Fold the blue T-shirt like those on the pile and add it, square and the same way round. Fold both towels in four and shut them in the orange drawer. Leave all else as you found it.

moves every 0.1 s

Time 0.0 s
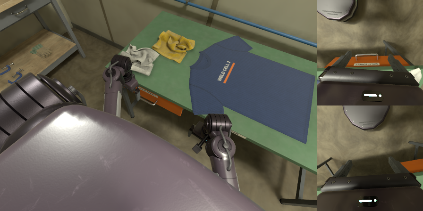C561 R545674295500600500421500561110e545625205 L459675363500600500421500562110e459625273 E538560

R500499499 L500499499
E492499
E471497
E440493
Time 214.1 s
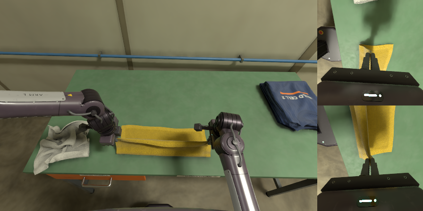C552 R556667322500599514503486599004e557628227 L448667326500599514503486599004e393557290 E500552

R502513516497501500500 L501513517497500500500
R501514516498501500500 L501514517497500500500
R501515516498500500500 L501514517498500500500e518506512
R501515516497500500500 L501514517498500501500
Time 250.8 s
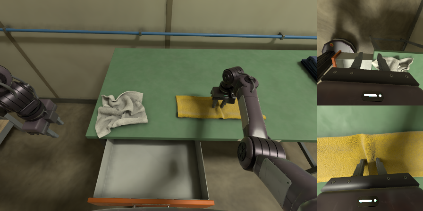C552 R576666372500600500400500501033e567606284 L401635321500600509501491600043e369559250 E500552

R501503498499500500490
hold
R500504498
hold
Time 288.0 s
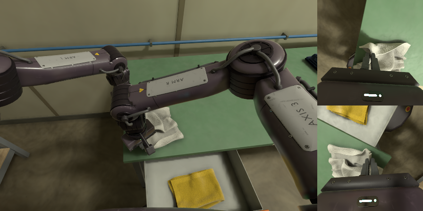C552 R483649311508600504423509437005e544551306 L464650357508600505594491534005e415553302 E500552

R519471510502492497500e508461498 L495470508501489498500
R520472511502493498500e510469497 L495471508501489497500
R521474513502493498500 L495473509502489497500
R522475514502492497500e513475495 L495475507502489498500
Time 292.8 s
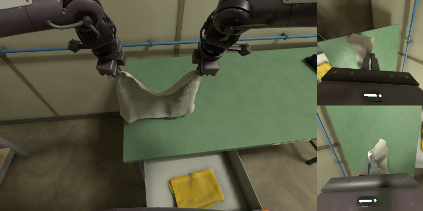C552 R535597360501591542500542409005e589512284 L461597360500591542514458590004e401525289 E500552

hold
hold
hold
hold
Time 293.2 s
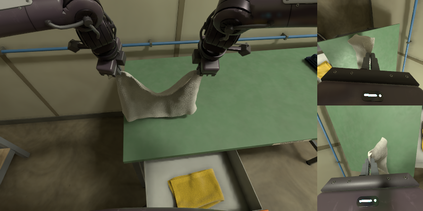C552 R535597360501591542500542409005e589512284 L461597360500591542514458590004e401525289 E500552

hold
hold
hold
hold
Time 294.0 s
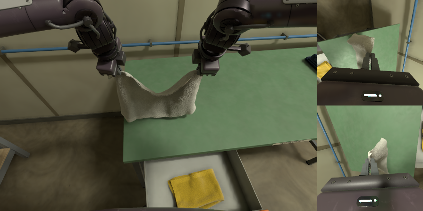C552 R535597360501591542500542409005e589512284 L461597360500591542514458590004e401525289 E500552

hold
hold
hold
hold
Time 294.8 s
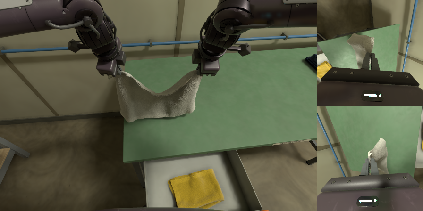C552 R535597360501591542500542409005e589512284 L461597360500591542514458590004e401525289 E500552

hold
hold
hold
hold
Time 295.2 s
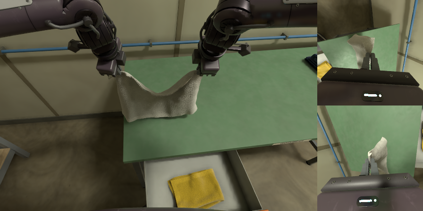C552 R535597360501591542500542409005e589512284 L461597360500591542514458590004e401525289 E500552

hold
hold
hold
hold
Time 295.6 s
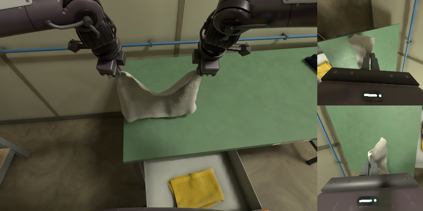C552 R535597360501591542500542409005e589512284 L461597360500591542514458590004e401525289 E500552

hold
hold
hold
hold
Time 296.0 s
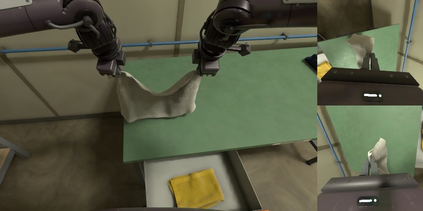C552 R535597360501591542500542409005e589512284 L461597360500591542514458590004e401525289 E500552

hold
hold
hold
hold
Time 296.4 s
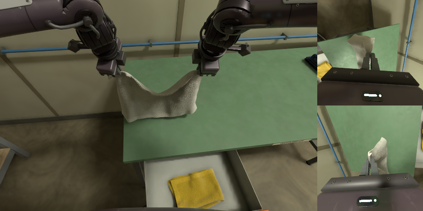C552 R535597360501591542500542409005e589512284 L461597360500591542514458590004e401525289 E500552

hold
hold
R501499499
R503499499 L497499498
R505498498 L495498498500499500500
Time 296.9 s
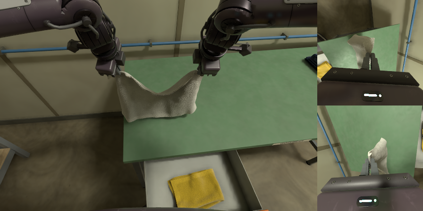C552 R536597360501591542500542409005e589512284 L460597360500591542514458590004e400525289 E500552

R505497498 L495497499
R506497499 L495497499500499499500
R506498499 L494498498
R505498498500499500500 L494498498500499499500
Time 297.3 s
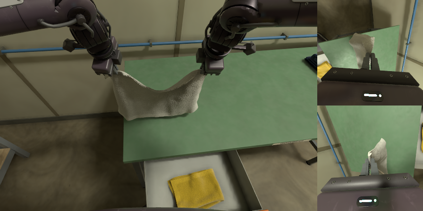C552 R538596360501591542500542409005e591512283 L457596360500591542513458590004e399526287 E500552

R505498498 L495497499
R506498499 L495497499500498500500
R506498499 L495498499e500497499
R506498499 L495498499e499497498
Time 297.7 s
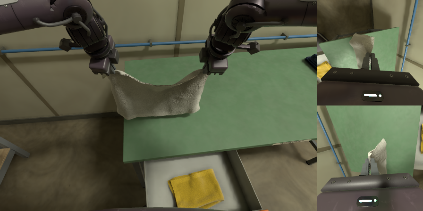C552 R541595360500591542500542409005e593512281 L455595360499591542511458590004e398525286 E500552

R505498498500500501500 L495497499500499499500e499498498
R505497498 L495497498e498499498
R505497499 L495498498500499499500e499498498
R505498499 L494498499
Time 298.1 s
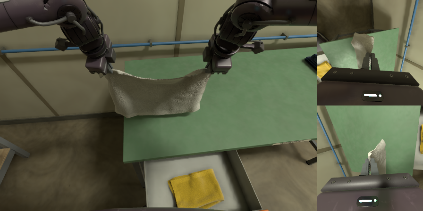C552 R543595360500591542499542409005e595513280 L453595360500591542510458590004e396524285 E500552

R506498499 L494498499500499500500
R506497498 L495497499
R506497498 L495497499501499499500
R505498499e504506502 L494497499501498499500e499498498
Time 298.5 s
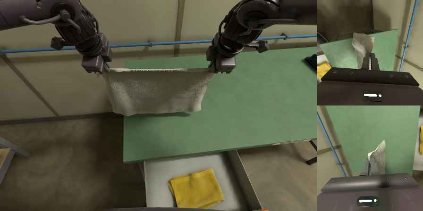C552 R546594360499591542500542409005e597513279 L451594361501591542508458590004e395524283 E500552

R505498499e504508503 L494498498
hold
R500499499500500500500 L500499499
L500500499
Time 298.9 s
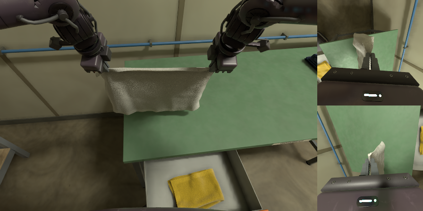C552 R546593360499591542500542409005e598515279 L450593361501591542508458590004e394523283 E500552

hold
R501500498
hold
hold
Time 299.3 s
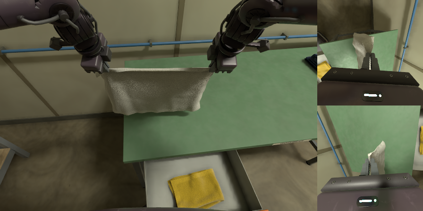C552 R546593360499591542500542409005e598515279 L450594361501591542508458590004e394523283 E500552

hold
L499499499
hold
hold
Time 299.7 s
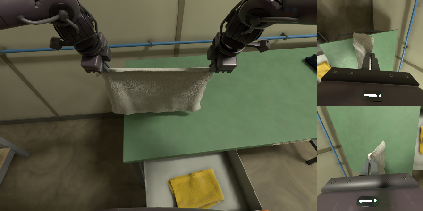C552 R546593360499591542500542409005e598515279 L450594361500591542508458590004e394523283 E500552

hold
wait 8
B500497501
R501500499500501499500 B501489503
B501478507
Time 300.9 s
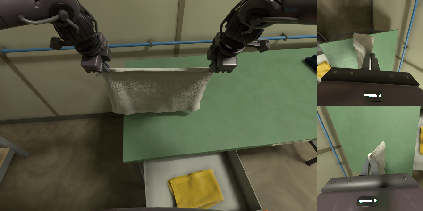C552 R546593360500591542500542409005e599515279 L451594361501591542507458590004e396523283 E500552

B502467510
R508501498500500500500 L505499499 B502457512
B503450514
B503445516
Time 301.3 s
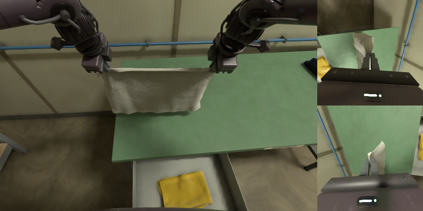C552 R547594360500591542500542409005e599515279 L451594361501591542508458590004e396523283 E500552

B503443518
B503443518
B503444517
B503448516
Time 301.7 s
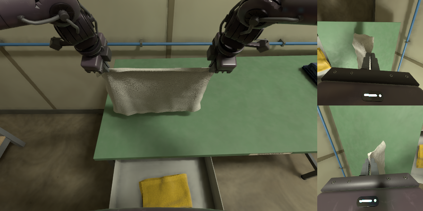C552 R546594360500591542500542409005e598515279 L450594361500591542508458590004e394523283 E500552

R501500499 B503453514
B503461512
B502470509
B501480506
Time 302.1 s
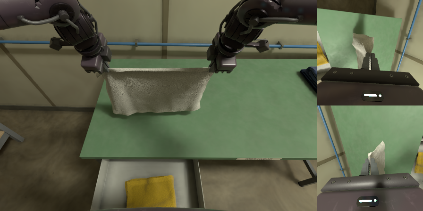C552 R545594360499591542499542409005e596515279 L450593361500591542508458590004e393523283 E500552

B500491503
L495499498500500500500
hold
hold
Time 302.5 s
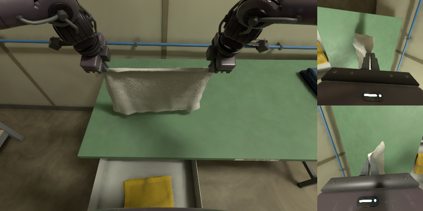C552 R545594360500591542500542409005e598515279 L450594361501591542508458590004e394524283 E500552

hold
hold
hold
hold
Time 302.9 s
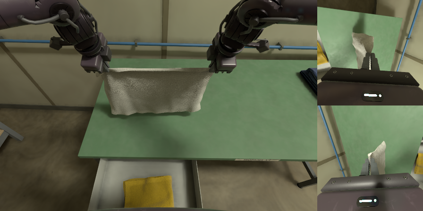C552 R546594360500591542500542409005e597515279 L450594361500591542508458590004e394523283 E500552

hold
hold
R500499499 L499499499
L500499499
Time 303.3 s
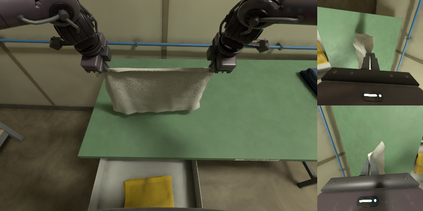C552 R546594360500591542500542409005e598515279 L450594361501591542508458590004e395523283 E500552

hold
R501500498
hold
hold
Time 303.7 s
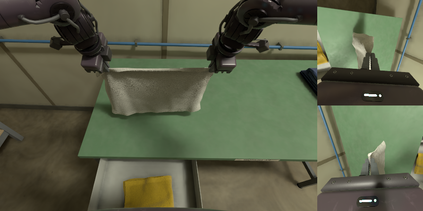C552 R546594360500591542500542409005e597515279 L450593361500591542508458590004e395523283 E500552

R500499503 L499500502
R500500508 L499500507
R499501513 L499500513500499499500
R499501517 L499501518500498499500
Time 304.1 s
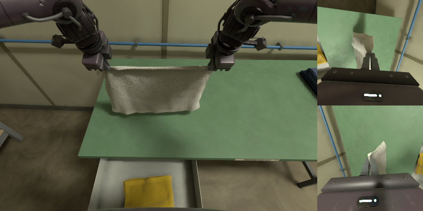C552 R545594364500591542499542409005e596515282 L450594364501591542507458590004e396524285 E500552

R498503522 L498504522500497499500
R498505525 L498506524500497499500
R499510524 L498511523501496499500
R499515519 L498516519501496499500
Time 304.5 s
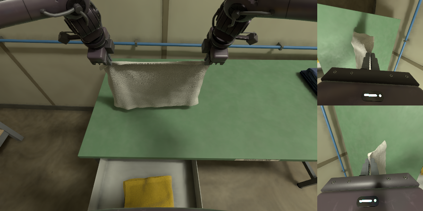C552 R545597375500591542500542409005e590517287 L450597375500591542503458591004e401526289 E500552

R499521508e491509511 L499522508500497499500
R500526498 L500525498
R500527491 L500526491
R501526487499500499500 L500526487499500500500e499508502
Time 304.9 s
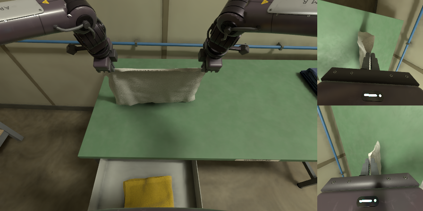C552 R544608376500591542499542409005e589522290 L449608376500591542500458591004e401531291 E500552

R500524483497499499500 L500524483497500500500
R500521479497499500500e508516503 L500521479497500500500
R501519476497500500500 L500519476497500500500
R501517475497500500500 L500517475497499500500
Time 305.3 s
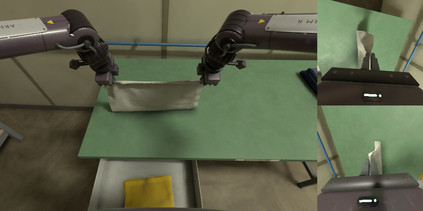C552 R544618368500593538500538407005e593527290 L450618368500592538500462592004e399533290 E500552

R500515474497500500500 L499515474497499500500
R500515472497500500500e510516499 L499515473497500500500
R500515473497500500500 L500514473497500500500
R501515473497500500500 L500514473496500500500
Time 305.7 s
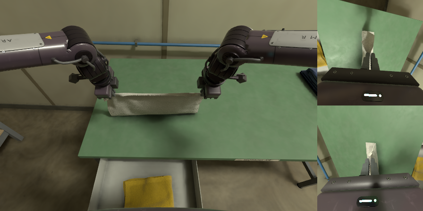C552 R544625357500594534500534406005e598532289 L449625357500594534500466594004e395536288 E500552

R501515474496500500500 L500515474496500500500
R501515474496500500500 L499516473497500500500
R500515473496500500500 L499516473497500500500
R500515473497500499500 L500515473496499500500e498503499
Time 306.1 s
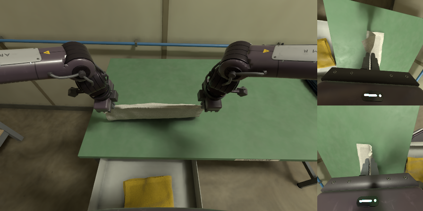C552 R544632345500596529500529404005e601535287 L449632345500595530500470595004e391539286 E500552

R501515474497500499500 L500515473496500500500
R501516473496500500500e503504499 L500514474496500500500
R501515473496500500500 L500515473496500500500
R500513473496500500500 L499514473497500500500
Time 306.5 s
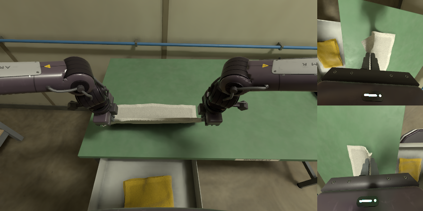C552 R544639334500597524500524403005e602537287 L449639334501597524500476597004e389541285 E500552

R500514472496500500500 L499514473497500500500
R500513473497500500500e506514498 L500513473496500501500
R501511476497500500500e506516498 L500511476
R501509480 L500508480498500500500
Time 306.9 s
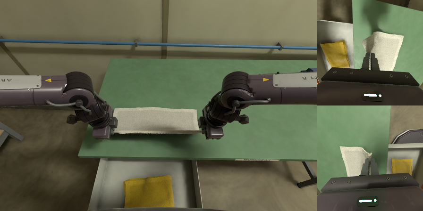C552 R544645323500598520500520402005e605542285 L449645323500598520500480598004e388544284 E500552

R500507485498500500500 L500506485498500500500
R500504489 L499504489498500500500
R500502494 L499502494
hold
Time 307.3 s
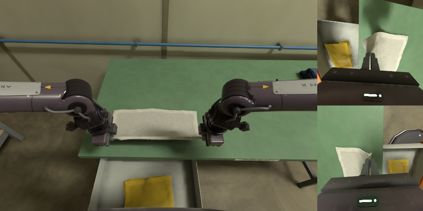C552 R544648318500598518500518402005e606544285 L449648319500598518500482598004e387546284 E500552

hold
L500499499
hold
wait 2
R500499502499500500500 L500499503
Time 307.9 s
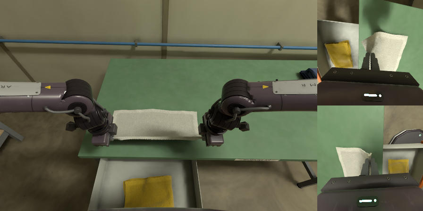C552 R544648319500598518500518402005e606544285 L449648319500598518500482598004e387546284 E500552

R500499506 L500500507499500500500
R501500510499500500500 L500500511
R501500514499500500500 L500500515499500501500
R500500518498500500500 L499500519498500501500e511497510
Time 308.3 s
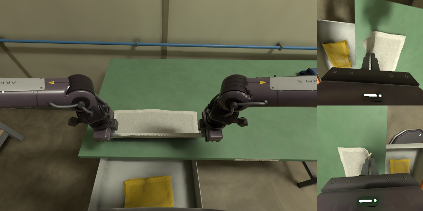C552 R544648323500599516500516401005e605544286 L449648324500599516500484599004e389546286 E500552

R500500522498500500500 L499500522498500500500e513497511
R500501523498500500500 L499501524498501500500
R500502522498501500500 L500503524498501500500
R500505521498501500500e483501513 L500505523498500500500
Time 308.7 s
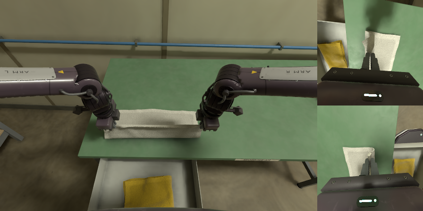C552 R544648333500599513499513401005e600544290 L449649334500599513501487599004e394545290 E500552

R500508521498500500500 L500508522498500500500
R500511520498500500500 L500511521498500500500
R501513519498500500500 L499512520498500501500
R500513519498500500500 L499513520
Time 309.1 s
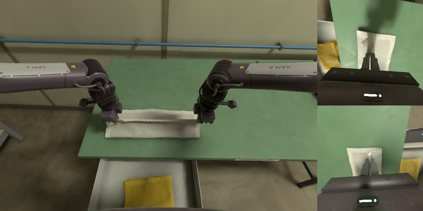C552 R544653343500600510499510400005e594547295 L449653344500600510501490600004e400548295 E500552

R500514518498501500500 L500514519499501500500
R500515517498501499500 L500515519498501500500
R500515517 L499515519498500500500
R501515517498500500500 L499515518498500500500
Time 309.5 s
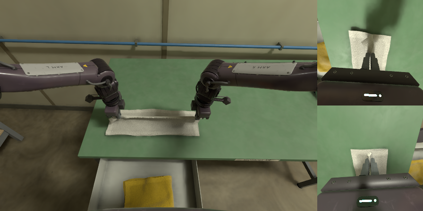C552 R544660351500600507498507400005e586551299 L449660353500600507502493600004e408553299 E500552

R501515516497500500500 L500515517497500500500
R500516516497500500500 L500516517497500501500
R500517515497501500500 L499517516498500501500
R501515512 L500515513498500500500
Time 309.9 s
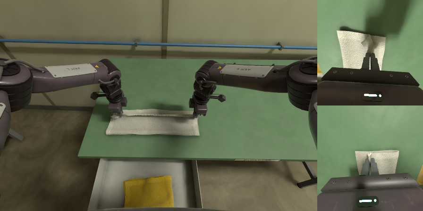C552 R544668359500600502498502400005e577558303 L449668361500600502502498600004e419559303 E500552

R500512509499500500500 L500512510498500500500
R500508506499500500500 L499508507
R501506504 L499506504
hold
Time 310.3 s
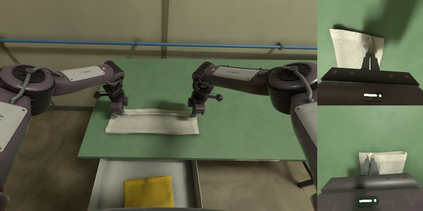C552 R544672363500600500497500400005e571562304 L449673366500600500502500600004e426564304 E500552

L499500499499500500500
hold
R500500499
R500500499499500500500
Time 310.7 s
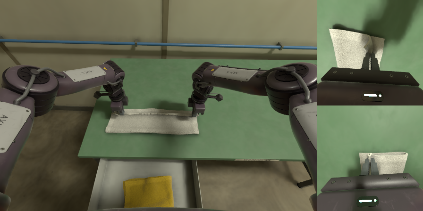C552 R544673363500600500497500400005e570563304 L449673366500600500502500600004e427564304 E500552

hold
hold
R501499498500500500531 L500499498500501500540
L500499498500501501540
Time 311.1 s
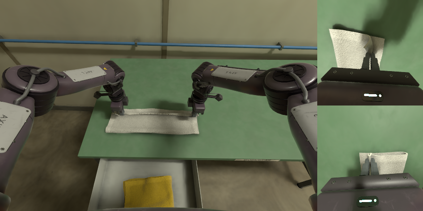C552 R544673363500600500498500400005e570563304 L449673366500600500503500600004e427564304 E500552

L499500498500500501540
L499500498500500500540
L500499498500500500540
L501499498500500500534
